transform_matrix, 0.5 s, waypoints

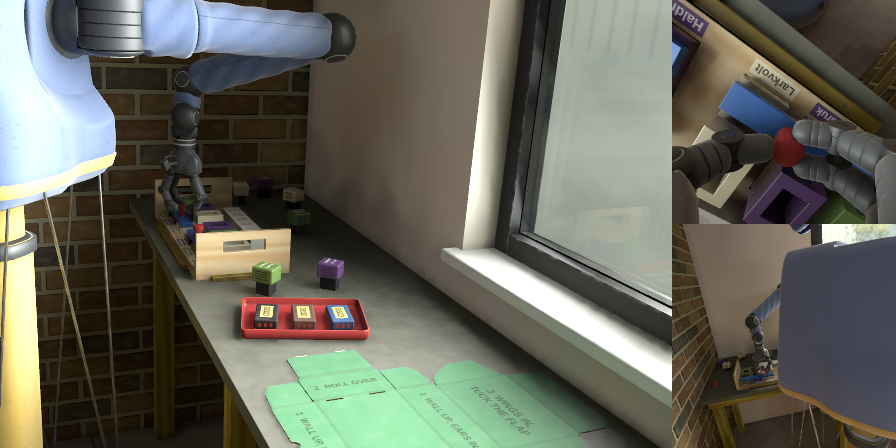R 523 -141 929, 0 1 -100, 28 96 1, 14, tips 0 -19 158, 15 16 159, -15 19 159. Base. Camera -1278 -1197 1518, 91 31 -28, 33 -94 6
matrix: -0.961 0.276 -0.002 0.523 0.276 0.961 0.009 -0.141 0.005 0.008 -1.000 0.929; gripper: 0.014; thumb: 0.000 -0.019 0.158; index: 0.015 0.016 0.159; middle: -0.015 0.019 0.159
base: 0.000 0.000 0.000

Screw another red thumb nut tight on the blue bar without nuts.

matrix: -0.352 0.936 0.003 0.522 0.936 0.352 0.011 -0.138 0.010 0.007 -1.000 0.929; gripper: 0.000; thumb: 0.000 -0.003 0.150; index: 0.015 0.006 0.154; middle: -0.015 0.004 0.152
